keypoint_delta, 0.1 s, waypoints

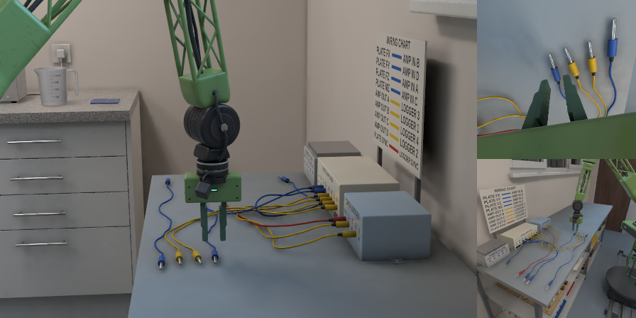R -56 499 1465, 0 100 1, -100 0 -6, 24. Base. Camera 538, 0 22 98, 100 1 0

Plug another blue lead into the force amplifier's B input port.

R501524502500500501500500501 B500500500
